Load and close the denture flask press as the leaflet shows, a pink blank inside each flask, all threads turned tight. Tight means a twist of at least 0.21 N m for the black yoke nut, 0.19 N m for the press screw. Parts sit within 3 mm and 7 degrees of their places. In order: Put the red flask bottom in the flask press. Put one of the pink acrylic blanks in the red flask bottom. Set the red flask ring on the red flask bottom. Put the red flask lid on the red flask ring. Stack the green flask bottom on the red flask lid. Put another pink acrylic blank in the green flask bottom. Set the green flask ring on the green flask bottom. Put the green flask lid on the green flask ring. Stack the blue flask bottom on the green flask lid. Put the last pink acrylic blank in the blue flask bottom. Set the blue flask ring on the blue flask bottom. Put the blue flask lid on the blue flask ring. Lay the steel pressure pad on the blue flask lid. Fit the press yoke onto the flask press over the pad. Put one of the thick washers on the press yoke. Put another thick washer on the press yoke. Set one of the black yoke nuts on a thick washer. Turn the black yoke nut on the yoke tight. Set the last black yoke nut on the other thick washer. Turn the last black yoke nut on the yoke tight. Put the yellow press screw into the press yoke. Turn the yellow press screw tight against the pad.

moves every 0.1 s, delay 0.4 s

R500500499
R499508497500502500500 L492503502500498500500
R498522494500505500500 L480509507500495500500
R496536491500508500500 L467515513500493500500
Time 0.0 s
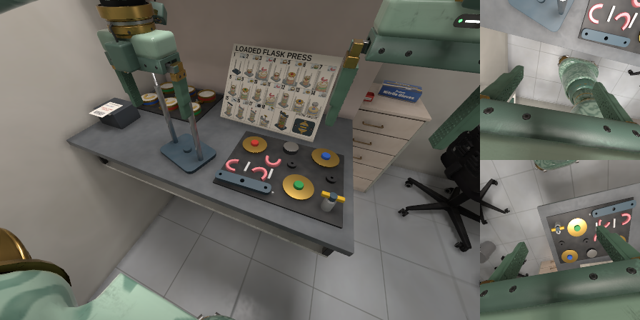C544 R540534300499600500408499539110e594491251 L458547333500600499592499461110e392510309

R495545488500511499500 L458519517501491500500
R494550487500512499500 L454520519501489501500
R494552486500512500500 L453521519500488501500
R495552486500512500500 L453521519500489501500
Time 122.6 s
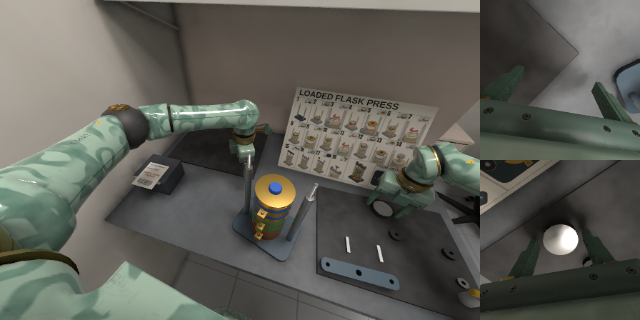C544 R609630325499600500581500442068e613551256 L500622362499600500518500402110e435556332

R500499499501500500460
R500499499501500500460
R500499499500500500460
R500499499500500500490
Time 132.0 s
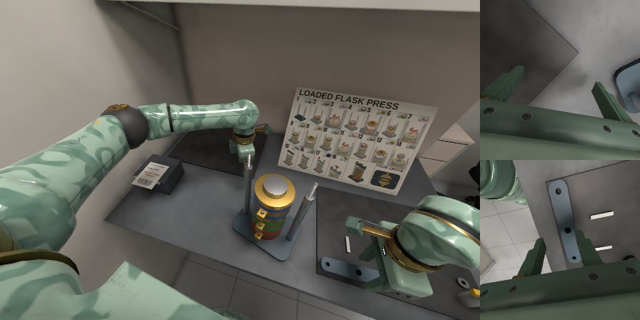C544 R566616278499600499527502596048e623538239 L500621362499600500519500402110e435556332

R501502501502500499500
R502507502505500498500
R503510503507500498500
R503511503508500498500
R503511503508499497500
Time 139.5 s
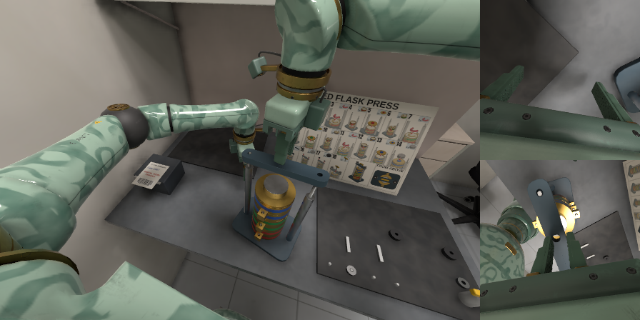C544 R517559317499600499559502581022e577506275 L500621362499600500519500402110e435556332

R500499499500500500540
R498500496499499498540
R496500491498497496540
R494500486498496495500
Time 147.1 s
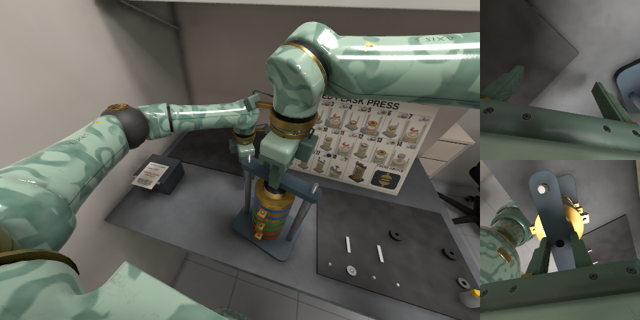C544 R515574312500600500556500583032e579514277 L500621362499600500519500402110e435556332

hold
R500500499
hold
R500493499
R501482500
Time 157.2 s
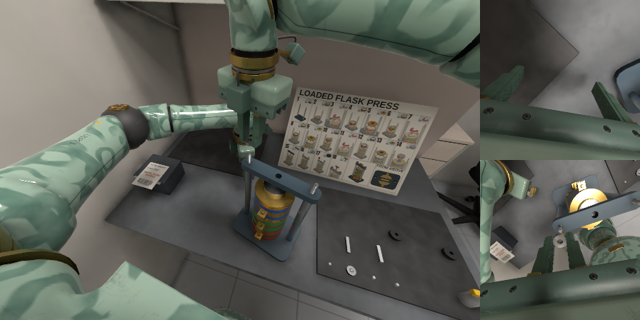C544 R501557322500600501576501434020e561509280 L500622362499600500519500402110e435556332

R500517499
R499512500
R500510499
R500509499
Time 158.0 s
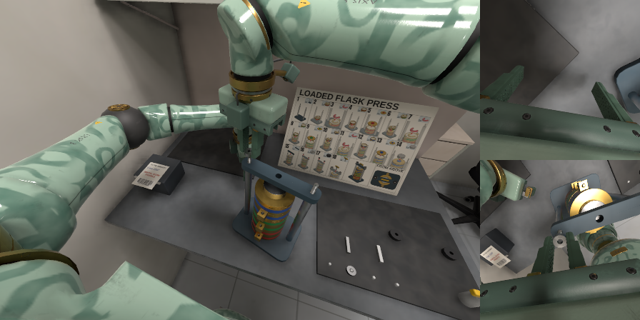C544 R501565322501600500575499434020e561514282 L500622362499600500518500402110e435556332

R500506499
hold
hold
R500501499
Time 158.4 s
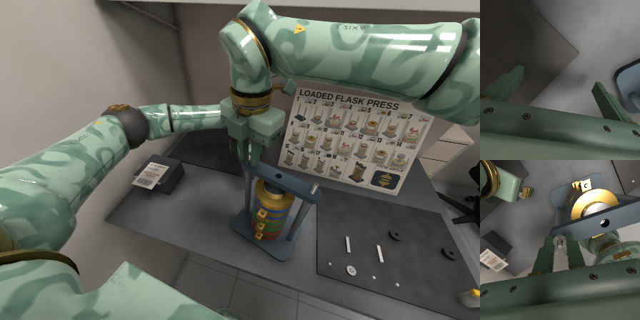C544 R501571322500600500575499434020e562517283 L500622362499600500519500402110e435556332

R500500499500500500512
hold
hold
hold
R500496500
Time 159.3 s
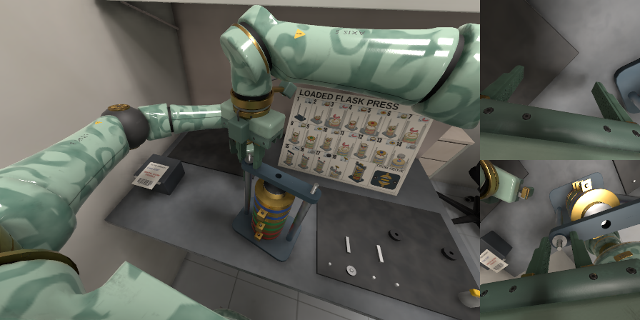C544 R501571322500600500575500434032e562517283 L500622362499600500518500402110e435556332

R524488493
R535502490
R544511487
R547514486
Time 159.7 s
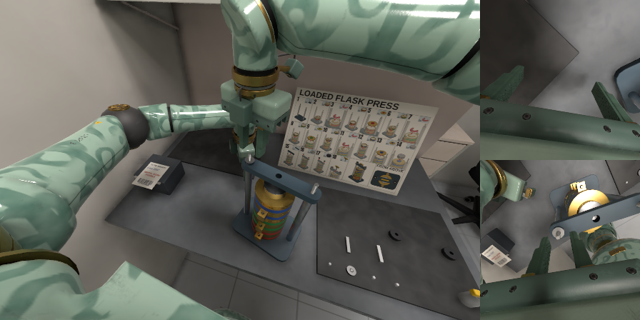C544 R503560321500600500576500434032e564511281 L500622362499600500519500402110e435556332

R548517485e547515485
R547519484e546517482
R545522482499500500500e544515478
R542525480
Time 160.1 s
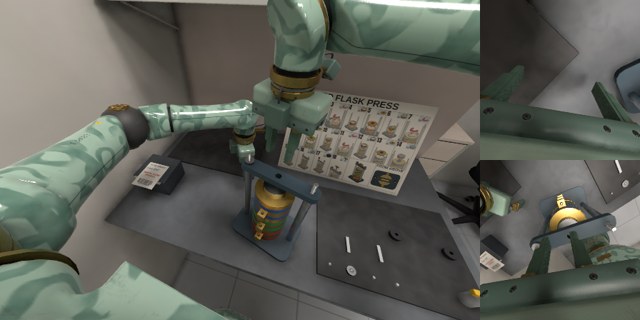C544 R520563317500600501575500434032e581512276 L500622362499600500519500402110e435556332

R538529478
R534533477500500500504
R530536476
R526538475499500500500
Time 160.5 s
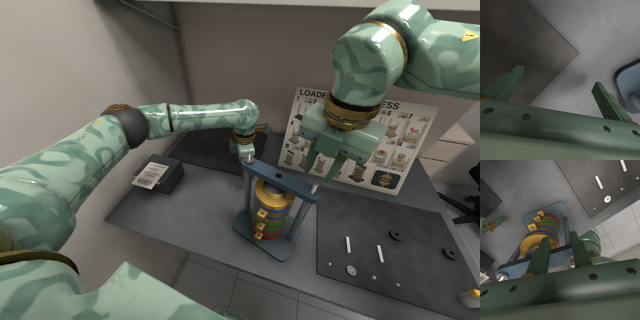C544 R539572309500600500575500434032e599518267 L500621362499600500518500402110e435555332

R523539475
R521541474
R520541474
R520541474
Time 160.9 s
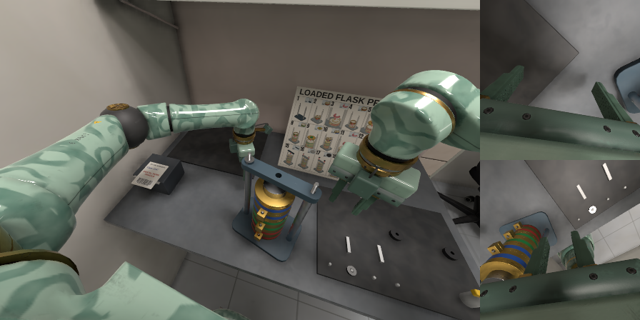C544 R553587300500600500575501434036e612527257 L500621362499600500518500402110e435555332

R519539476
R517537478500500500500
R510532485
R504525493
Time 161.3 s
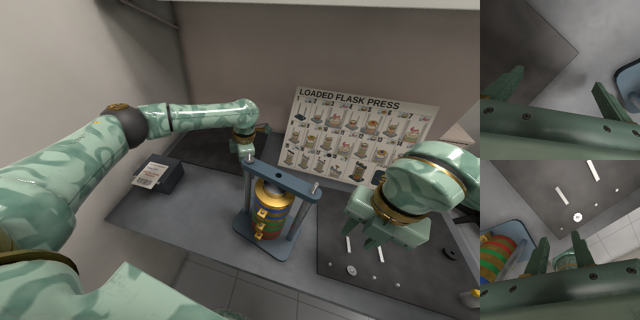C544 R562605289500600500575500434036e620537246 L500621362499600500518500402110e435555332

R501514498
R500504500
hold
hold
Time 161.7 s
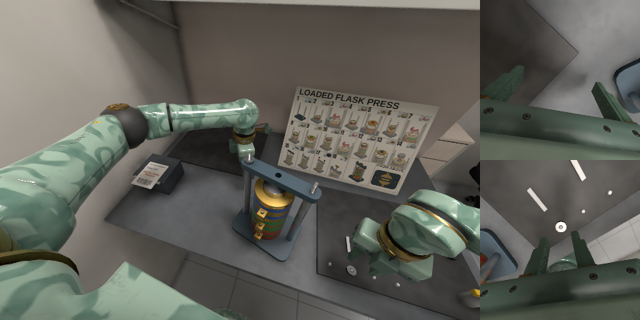C544 R567619283500600500575500434036e623545240 L500621362499600500519500402110e435555332

hold
hold
R499499500
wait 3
R500509500
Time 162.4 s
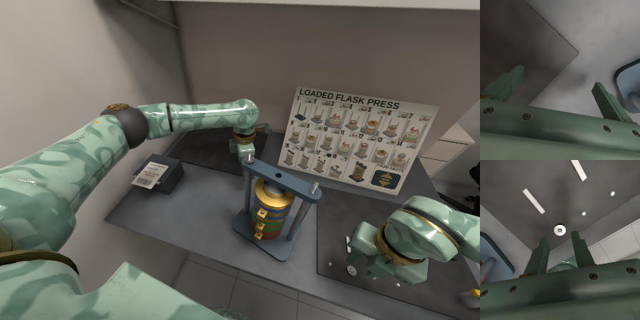C544 R567620283500600500575500434036e623546240 L500621362499600500519500402110e435555332

R500518500
R500520500
R500518499
R500514499
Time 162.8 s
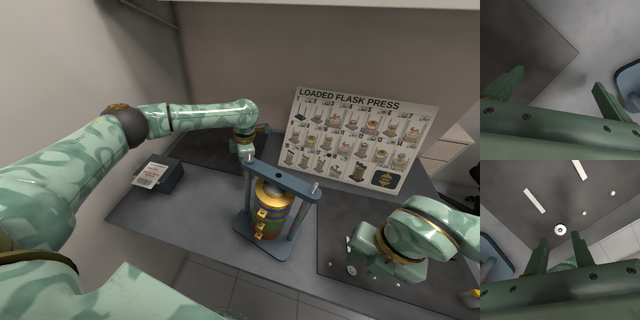C544 R567622283500600500575500434036e623546240 L500621362499600500518500402110e435555332

R500509499
R499504500
hold
R500500500
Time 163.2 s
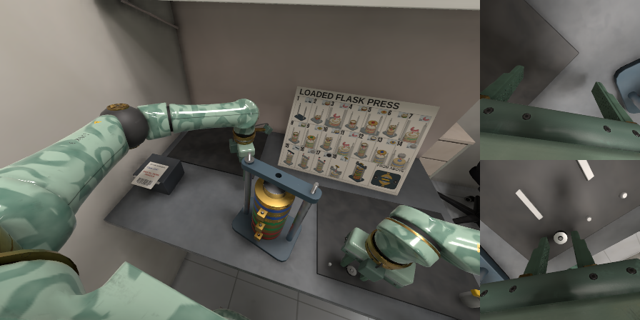C544 R567630283500600500575500434036e622551241 L500621362499600500518500402110e435555332

R500500499500500500464
hold
hold
R500499500
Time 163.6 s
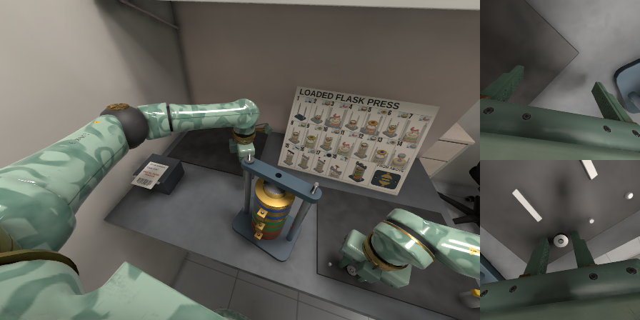C544 R567631283500600500575500434036e622552241 L500621362499600500519500402110e435555332

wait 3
R500487500
R499472501e502482500
R496460505500498500500
R493455510500497500500
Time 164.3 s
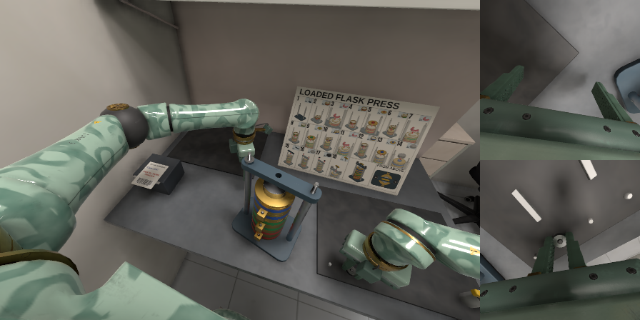C544 R567631283500600500575500434020e622552241 L500621362499600500519500402110e435555332

R491453514500497500500
R489452516499496500500
R488453517499496500500
R487453517500496500500
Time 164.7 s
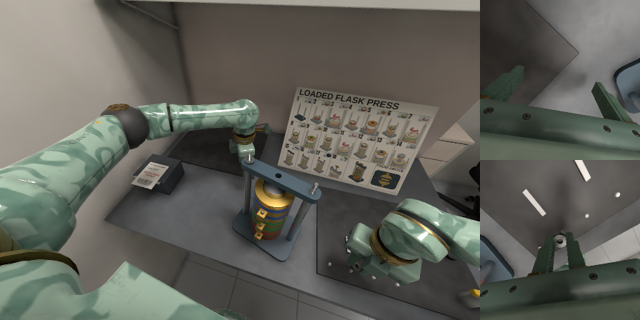C544 R566619285500600501576500435020e622543242 L500621362499600500519500402110e435556332

R484454516500496500500
R481455514500496500500
R477456512500496500500
R473458511500496500500
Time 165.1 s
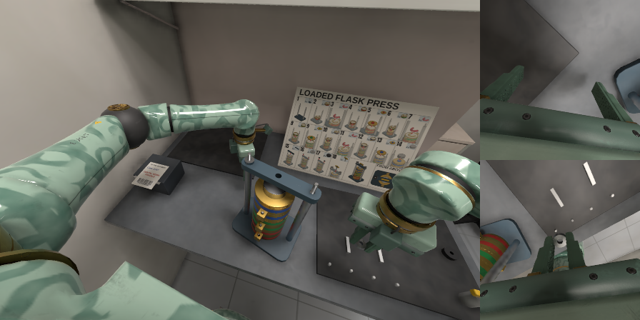C544 R561598291500600500580500440020e619532248 L500621362499600500519500402110e435556332

R470460509500496500500
R468461507500496500500
R466462506501496500500
R466465505501496500500
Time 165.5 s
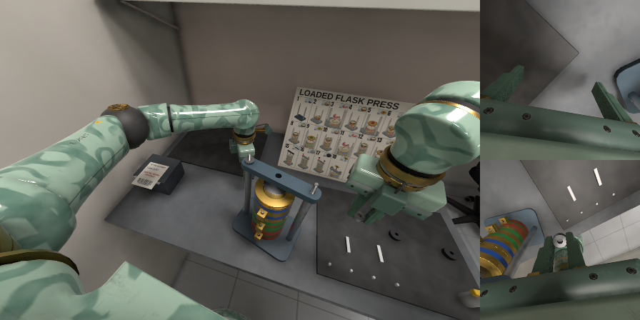C544 R553579297500600500583500445020e611521256 L500621362499600500518500402110e435556332

R471471504500496500500
R478479503
R486492502
R493502501500499500500
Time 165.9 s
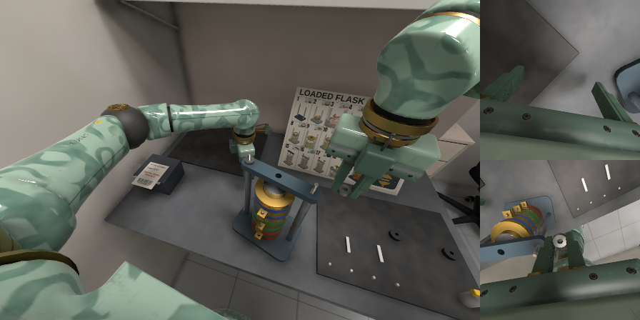C544 R539562300500600500587500450020e600511264 L500621362499600500519500402110e435556332

R498505500
hold
hold
hold
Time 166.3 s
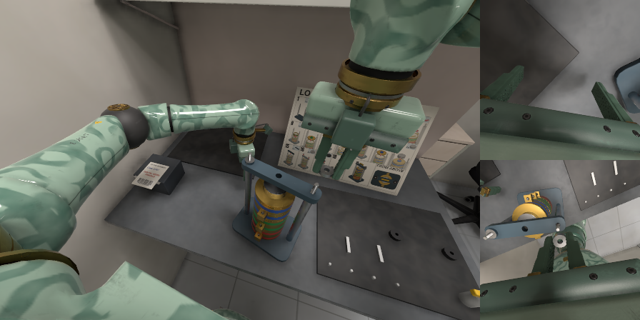C544 R530556301500600500588500453020e594508267 L500621362499600500519500402110e435556332

hold
hold
R500500499
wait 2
R500508500
R501516501
R501516501
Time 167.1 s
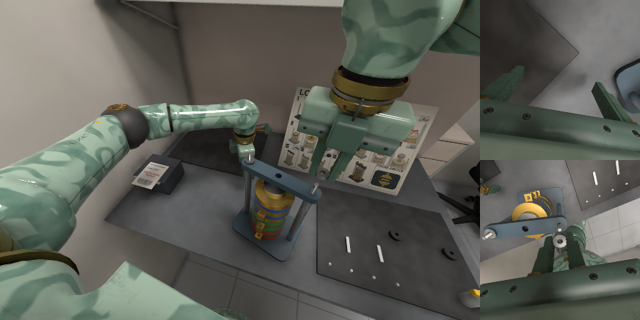C544 R530557301500600500588500453020e594509267 L500621362499600500519500402110e435556332

R501511500501500501500
R500509499
R500510499
R499513500
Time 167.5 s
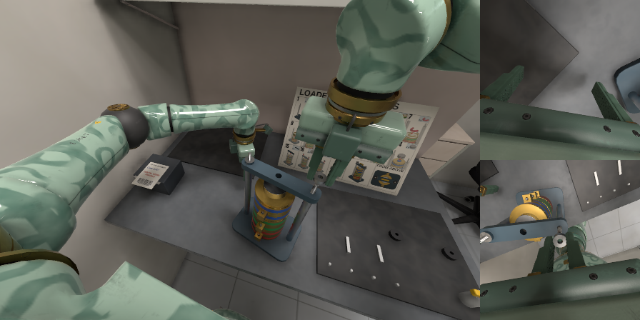C544 R530562302500600500588500453020e594511268 L500621362499600500519500402110e435556332

R499518499
R500516499
R500511499
hold
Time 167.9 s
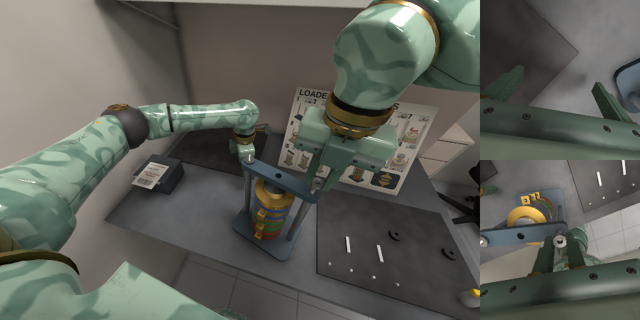C544 R530566302500600501588501453020e596514269 L500621362499600500519500402110e435556333

hold
hold
hold
R500500499500500500512
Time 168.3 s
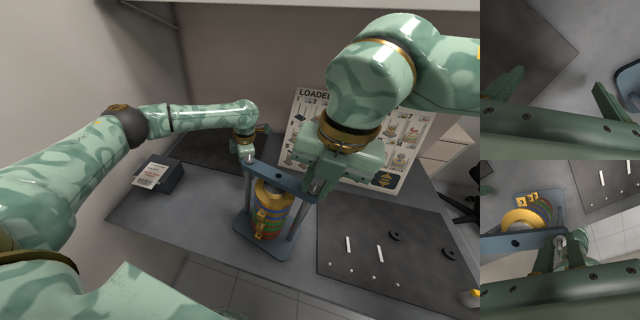C544 R530571302499600501588501453020e596517269 L500621362499600500518500402110e435556332

hold
hold
hold
R499497500
R499485500
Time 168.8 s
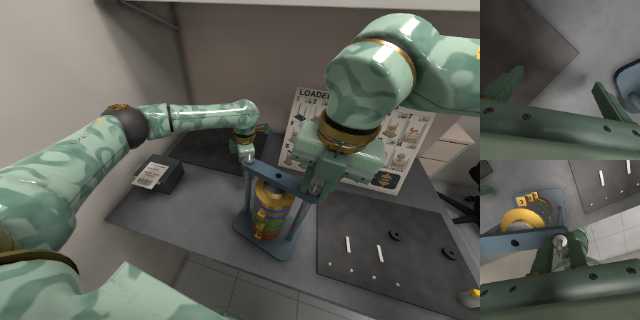C544 R530571302499600500588501453032e596517269 L500621362499600500518500402110e435556332

R501472500
R507470499500499500500
R514477499500498500514
R527495500499495499500
R538511501499493499500
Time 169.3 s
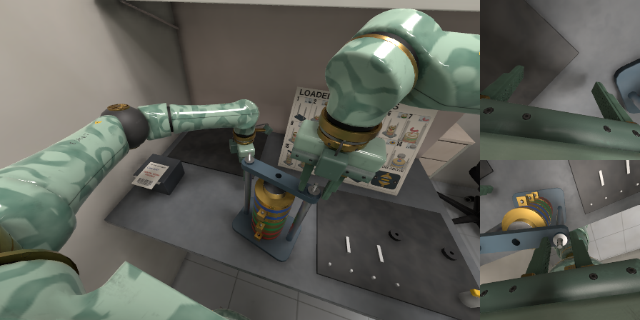C544 R530567302499600500588501453032e596514268 L500621362499600500518500402110e435556332

R546520501500492500500
R550523501500491500500
R550526501500490500500
R549528501500490500500
